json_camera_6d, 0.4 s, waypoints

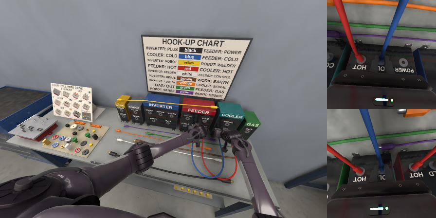R 401 178 793, 14 14 98, -98 -14 16, 16. L 236 155 820, 14 14 98, -98 -14 16, 16. Base. Camera 1609, 0 -75 -66
{"right": {"position": [0.401, 0.178, 0.793], "rotation": [-0.159, 0.980, -0.118, -0.978, -0.140, 0.156], "gripper": 0.016}, "left": {"position": [0.236, 0.155, 0.820], "rotation": [-0.163, 0.980, -0.117, -0.977, -0.144, 0.158], "gripper": 0.016}, "base": [0.000, 0.000, 0.000]}

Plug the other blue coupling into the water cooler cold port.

{"right": {"position": [0.404, 0.168, 0.803], "rotation": [-0.164, 0.981, -0.106, -0.976, -0.146, 0.159], "gripper": 0.000}, "left": {"position": [0.239, 0.144, 0.831], "rotation": [-0.153, 0.982, -0.107, -0.978, -0.135, 0.157], "gripper": 0.000}, "base": [0.000, 0.000, 0.000]}
